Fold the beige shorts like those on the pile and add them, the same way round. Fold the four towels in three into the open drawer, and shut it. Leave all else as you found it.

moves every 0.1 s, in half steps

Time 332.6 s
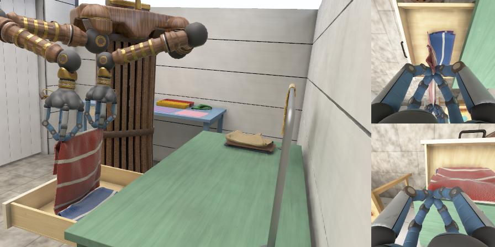C512 R390580514494599484591512541007t500486676i514500676m498514675r491500674e304475566 L410580567494598484591512541011t500518676i513498674m501487676r489502674e510473594

R525520494 L525520494
R525520494 L525520494
R523520495 L525522494
R523522495 L524522496
R523522495 L524522496e509510501
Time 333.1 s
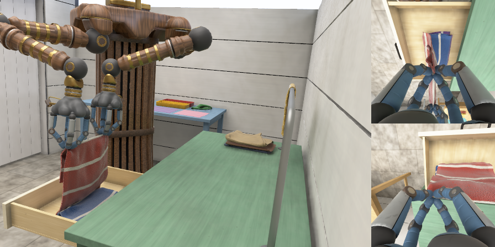C512 R397586512494599484591512541007t500486676i514500676m498514675r491500674e310481560 L417586565494599484591512541011t500518676i513498674m501487676r489502674e515477595

R523520495 L523522495
R522520495 L523522495
R522522495 L522522497
R523522495 L522522495
R523522493e525516479 L523522495
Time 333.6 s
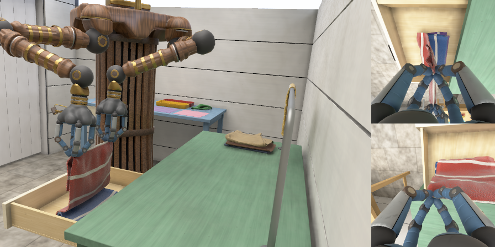C512 R403593509494599484591512541007t500486676i514500676m498514675r491500674e315486555 L423593562494599484591512541011t500518676i513498674m501487676r489502674e519480596

R523522495 L524522496
R522522495 L524522496e511512503
R522522495 L522522495e504510501
R521522493 L522524495
R522524495 L522526497
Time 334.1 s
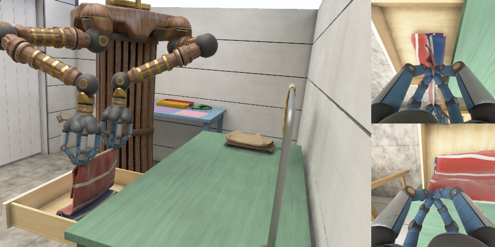C512 R409600507494599484591512541007t500486676i514500676m498514675r491500674e321490550 L429600560494599484591512541011t500518676i513498674m501487676r489502674e523484597

R522524495 L524524496
R522522495 L522522495
R522522495 L522522495
R522522495 L522524497
R522522495 L522524497e509512503
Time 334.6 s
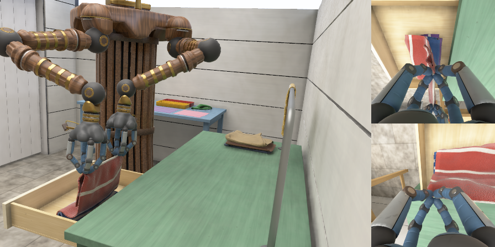C512 R415607505494599484591512541007t500486676i514500676m498514675r491500674e327496547 L435607558494599484591512541011t500518676i513498674m501487676r489502674e526489598

R522524495 L522524495e503512501
R522524495 L522522495
R521522493 L522522495
R522524495 L522526497
R522524495 L520526496
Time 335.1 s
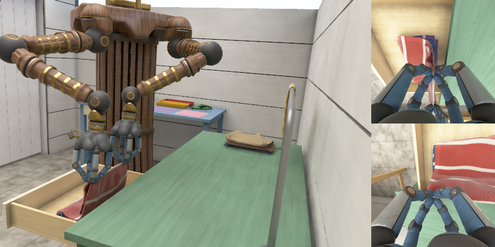C512 R421614503494599484591512541007t500486676i514500676m498514675r491500674e333502544 L440614556494599484591512541011t500518676i513498674m501487676r489502674e529492599

R520524496 L520526496
R517524494 L522524495
R518522496 L520522498e505512503
R512512498 L513514500
R504502501
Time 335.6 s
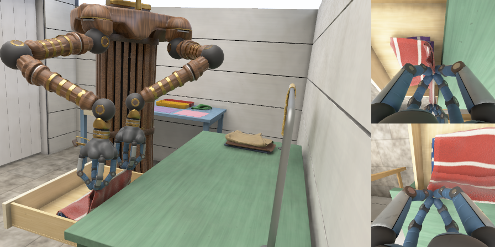C512 R425620501494599484591512541007t500486676i514500676m498514675r491500674e338508542 L445620554494598484591512541011t500518676i513498674m501487676r489502674e531496600

hold
hold
hold
hold
hold
hold
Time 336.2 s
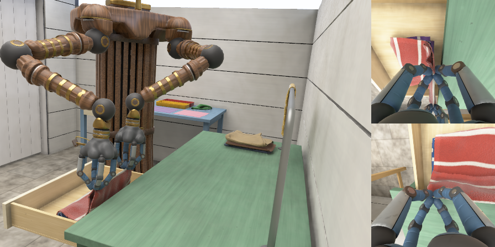C512 R425620501494598484591512541007t500486676i514500676m498514675r491500674e338508542 L444620554494598484591512541011t500518676i513498674m501487676r489502674e531496600

hold
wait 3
R489482506 L490484507
R480468509e482474504 L478468511
R474462510 L475462512
R475464512 L477464514
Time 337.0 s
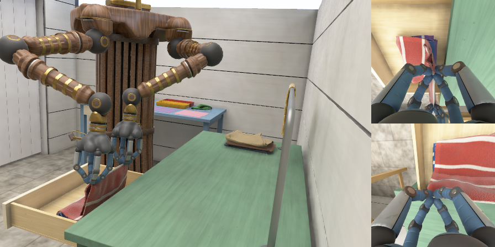C512 R421614503494598483591512541007t500486676i514500676m498514675r491500674e334503543 L440614556494598484591512541011t500518676i513498674m501487676r489502674e530493599

R475464512 L478464511
R476464512 L476464512e483480493
R478462509 L477464514e483476493
R478462509 L476464512
R476462512 L476464512
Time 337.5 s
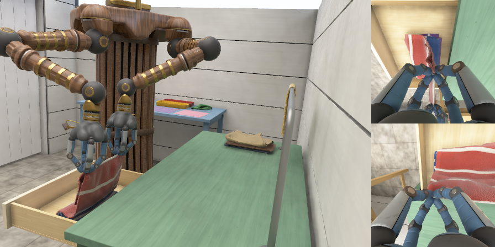C512 R414604505494598483591512541007t500486676i514500676m498514675r491500674e327496547 L433604558494598484591512541011t500518676i513498674m501487676r489502674e526487598

R476462510 L476464512
R478462511 L478464511
R478462511 L478462511
R478462511e479472513 L478462511e486480496
R476464510e480470511 L479464513e486478496
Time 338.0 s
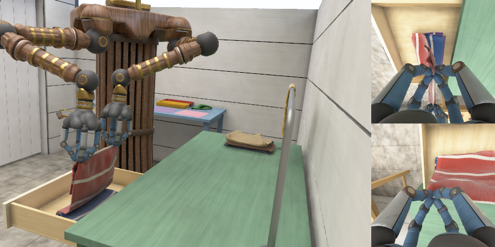C512 R408595508494598483591512541007t500486676i514500676m498514675r491500674e320489551 L427595561494598484591512541011t500518676i513498674m501487676r489502674e523482597

R478462509 L477464514e482480495
R478462509 L476464512
R478462511 L478464511
R478462511 L478462511
R478462511 L478462511
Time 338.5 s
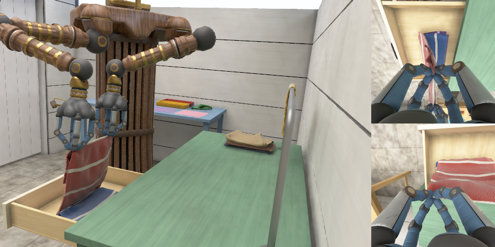C512 R401585510494598484591512541007t500486676i514500676m498514675r491500674e314482556 L421585563494598484591512541011t500518676i513498674m501487676r489502674e520477596

R478462509 L478464511e482480497
R478462509 L479462513
R478462511 L478462511
R478460509 L478462511
R480464511 L481464512
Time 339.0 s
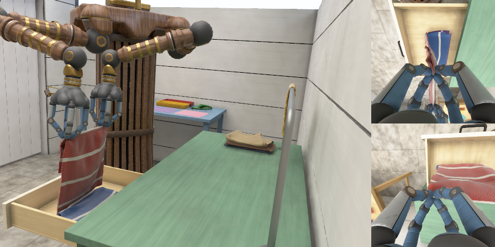C512 R395575512494598484591512541007t500486676i514500676m498514675r491500674e308475562 L415575565494598484590512541011t500518676i513498674m501487676r489502674e516471596

R490478507 L490478509
L497492505
hold
R501498502
hold
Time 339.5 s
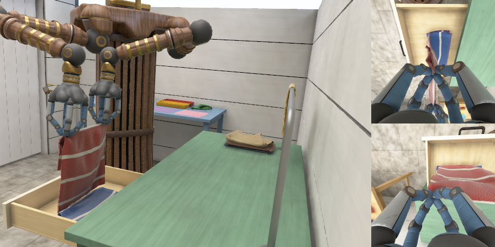C512 R394574513494599484591512541007t500486676i514500676m498514675r491500674e307473563 L414573565494598484591512541011t500518676i513498674m501487676r489502674e515470596

hold
hold
hold
hold
hold
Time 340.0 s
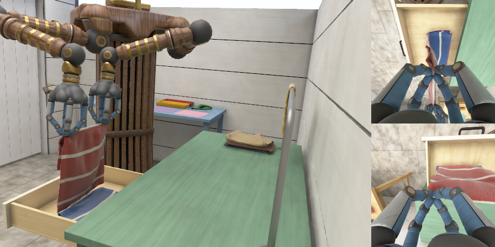C512 R394573513494598484591512541007t500486676i514500676m498514675r491500674e307473563 L414573566494598484591512541011t500518676i513498674m501487676r489502674e515470596

hold
hold
hold
hold
hold
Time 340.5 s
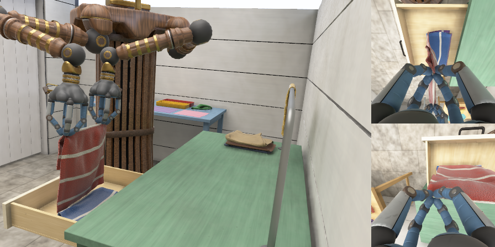C512 R394573513494598484591512541007t500486676i514500676m498514675r491500674e307473563 L414573566494598484591512541011t500518676i513498674m501487676r489502674e515470596

hold
hold
hold
hold
hold
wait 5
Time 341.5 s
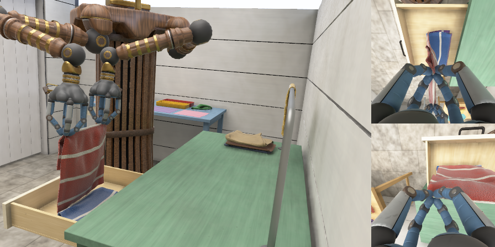C512 R394573513494598484591512541007t500486676i514500676m498514675r491500674e307473563 L414573566494598484591512541011t500518676i513498674m501487676r489502674e515470596

R503498501e503496497 L503500503
R510506499 L510506499e504502501
R520514496 L520514496e509504501
R525518494 L523518495
R523518495 L524522496
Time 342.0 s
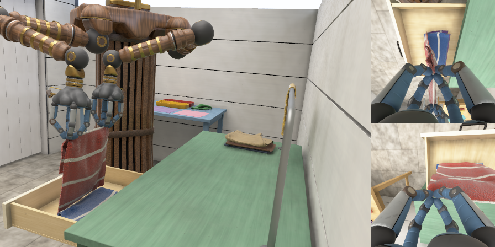C512 R398577511494599484591512541007t500486676i514500676m498514675r491500674e310475560 L418577564494599484591512541011t500518676i513498674m501487676r489502674e517471596

R521518493 L522520497
R520520496 L522520497
R520520498 L520520498
R520520496 L520522498
R519520494 L522522495e509512501
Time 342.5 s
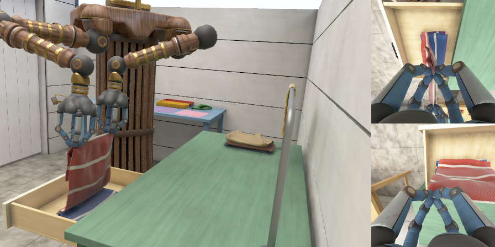C512 R404583509494599484591512541007t500486676i514500676m498514675r491500674e315480555 L423583562494598484591512541011t500518676i513498674m501487676r489502674e521475597

R522522495 L522522495e509510501
R520522496 L520520496
R518522496 L520522498
R520522496 L518524498
R520522496 L518522496
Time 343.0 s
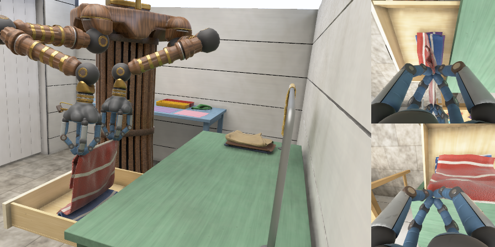C512 R409590507494599484591512541007t500486676i514500676m498514675r491500674e320485551 L428590560494599484591512541011t500518676i513498674m501487676r489502674e524478598

R518522496 L520522496
R520522496 L520522498
R520522496 L520522498e507512502
R520520496e522516484 L520522496e509514501
R520520496e523516486 L520522496e509516503
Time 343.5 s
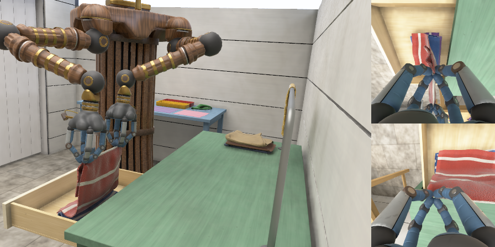C512 R414596505494599484591512541007t500486676i514500676m498514675r491500674e325490547 L434597558494598484591512541011t500518676i513498674m501487676r489502674e527482598

R520522496e523518486 L520524498e507516502
R518524496 L518524498e507518502
R516522497 L518524496e507520502
R515522495 L518522496e507518502
R518524496 L518524498e504514501
